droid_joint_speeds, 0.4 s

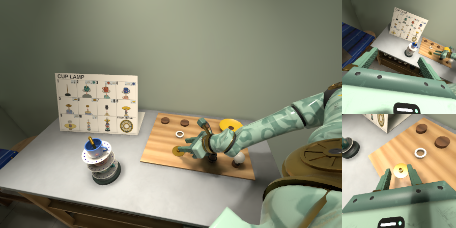R joints 54 86 -95 124 -10 -32 -76, 419 -359 77, 75 19 -63, 25 -97 0, 44. L joints 20 80 33 139 -104 85 -5, 385 278 469, 70 -48 -53, -56 -83 0, 110. Torso joints 331. Base. Head -39 40. Camera 134 -54 597, 59 -48 -64, -63 -78 0

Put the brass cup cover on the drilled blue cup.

[-0.07, -0.21, 0.01, -0.23, -0.14, 0.00, 0.13, 0.60, 0.00, 0.00, 0.00, 0.00, 0.00, 0.00, 0.00, 0.00, 0.000, 0.000, 0.000, 0.000, 0.00, 0.00]
